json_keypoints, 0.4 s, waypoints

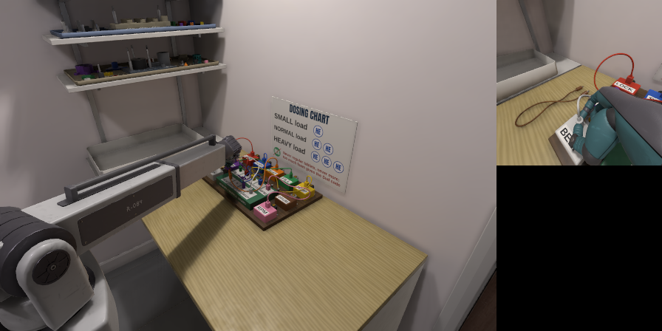R 749 395 70, -33 53 -78, 91 39 -12, 0, tips 17 36 104, 19 58 104, 7 32 70, -7 29 63, -17 31 55. Base. Camera 99 -517 693, 60 63 -49, 72 -70 -3
{"arm": {"points": [788.7, 331.3, 164.0, 739.8, 391.0, 71.5, 758.1, 398.7, 69.0], "thumb": [17.4, 36.2, 104.4], "index": [18.9, 58.3, 103.8], "middle": [6.8, 32.3, 69.7], "ring": [-7.4, 28.6, 62.9], "little": [-16.8, 31.0, 55.5]}, "base": [0.0, 0.0, 0.000]}

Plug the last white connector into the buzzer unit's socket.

{"arm": {"points": [787.3, 330.0, 154.8, 739.6, 389.9, 61.9, 757.9, 397.7, 59.6], "thumb": [20.2, 53.4, 93.5], "index": [22.8, 42.0, 92.8], "middle": [6.8, 32.5, 69.8], "ring": [-7.9, 28.9, 62.7], "little": [-16.1, 30.9, 56.3]}, "base": [0.6, 0.8, 0.000]}
